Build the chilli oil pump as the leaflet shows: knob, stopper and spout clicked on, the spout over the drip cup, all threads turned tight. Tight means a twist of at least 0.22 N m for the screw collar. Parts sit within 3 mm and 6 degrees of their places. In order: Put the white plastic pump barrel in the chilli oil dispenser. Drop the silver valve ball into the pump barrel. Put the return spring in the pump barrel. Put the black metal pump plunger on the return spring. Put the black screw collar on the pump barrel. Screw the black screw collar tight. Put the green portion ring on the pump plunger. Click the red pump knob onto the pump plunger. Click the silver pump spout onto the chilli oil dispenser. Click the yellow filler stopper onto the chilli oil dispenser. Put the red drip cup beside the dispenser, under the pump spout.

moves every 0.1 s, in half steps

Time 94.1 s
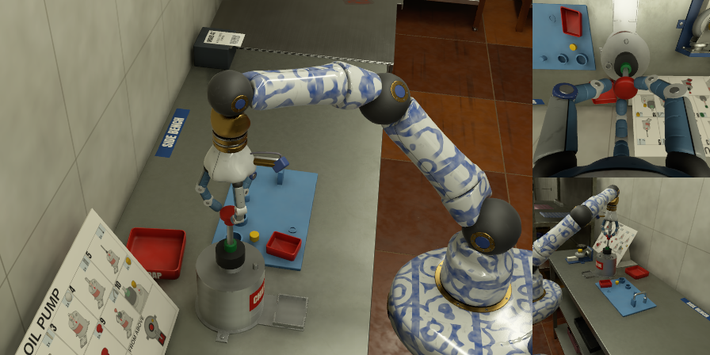C541 R492722484500600499441499419035t500476643i526516646m481512644e562684519

R514500604501486502500t500519492i467480481m526485485
R513520618501484502500i466480480m522487486
R515526610500484500500t500514494i482489489m516491490
R516532603503484501500t500487508i512509510m486510510
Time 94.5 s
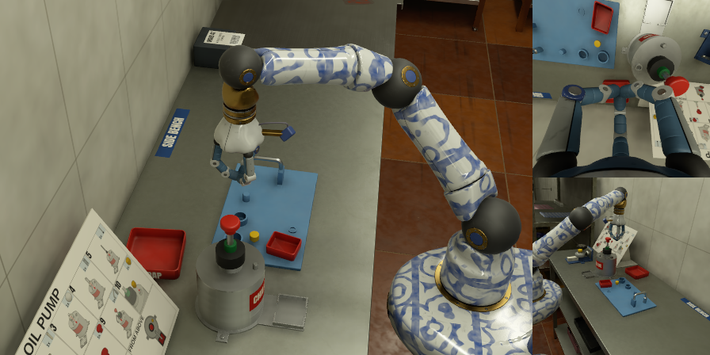C541 R495725506498600499450499414000t500490639i506502637m495500636e570684533

R516536603503484501500t500492506i505505507m494506507
R516538603501484502500t500491505i512508507m487510508
R515538601501484502500t500496502m492505504
R515540601503484501500
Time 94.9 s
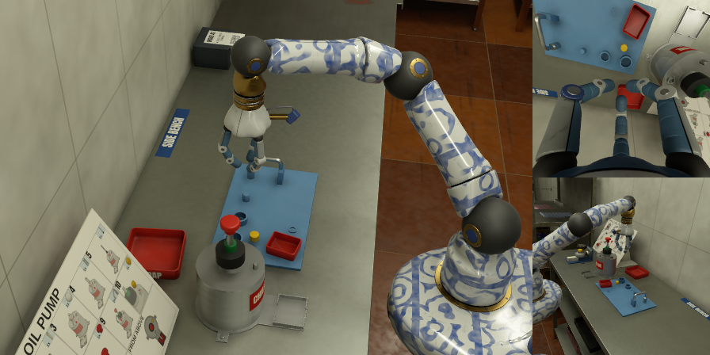C541 R498733528497600500461498408022t500480646i516509646m484509646e578688545

R515540601503484501500
R515542601501484502500
R512544600501484502500
R512546600503484501500
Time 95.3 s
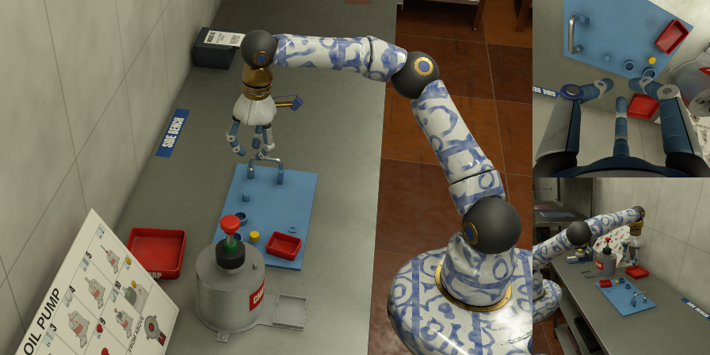C541 R500742550496600500472499404026t500479646i519510646m482510647e583694554

R513548598503486501500
R512550596501486502500
R511554590501486502500
R508556569503488501500
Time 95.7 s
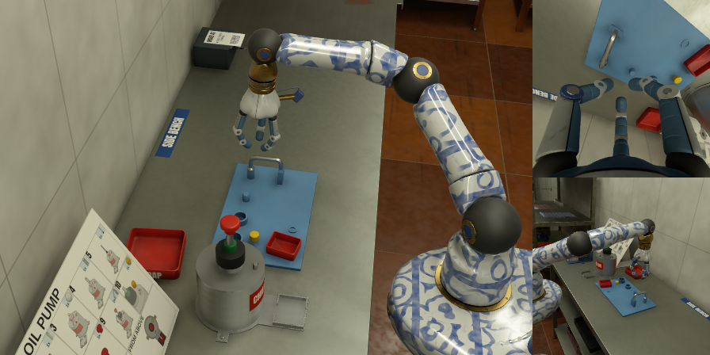C541 R502753570495600499483499401026t500478646i519510646m482510647e586702561

R507552548503494501500
R503536525
R500524509
R501512502
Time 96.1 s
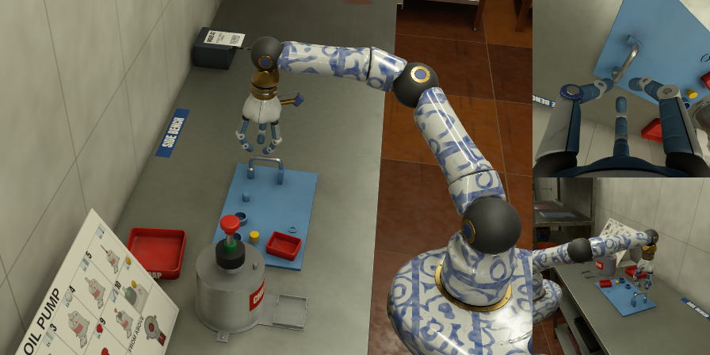C541 R503761577494600500486499401027t500478646i519510646m481510647e587706564

R502504499500500500500
hold
hold
R500508500
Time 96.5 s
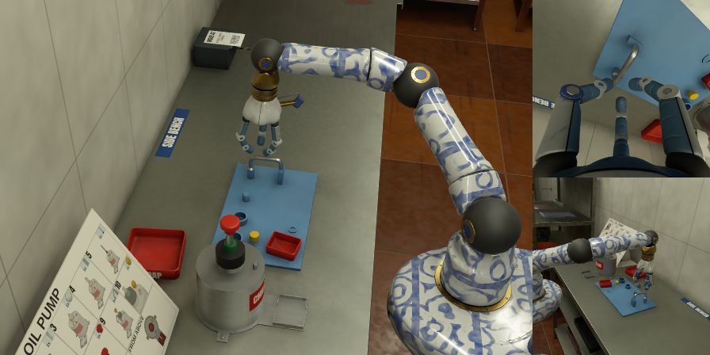C541 R503762577494600500486499401027t500478646i519510646m481510647e587706564

R500520500
R501530502
R501532502t500502500i498499500m503499500
R500526500t500505500i496498500m505497500
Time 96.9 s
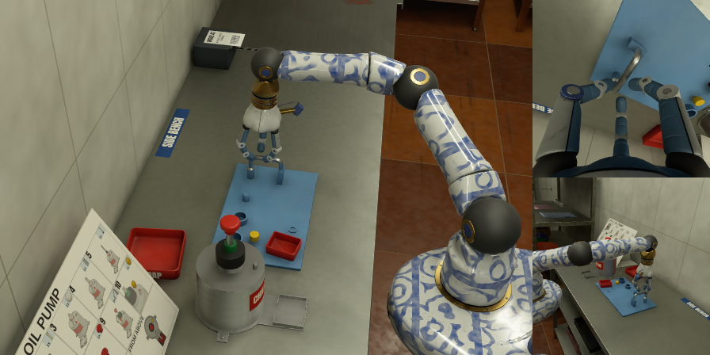C541 R503768577495600500486499401025t500480646i518510646m483510647e588708565

R500518500
Rt500504500i496498500
Rt500503499i496498499m505497498
Rt500510496i488493494m513493493
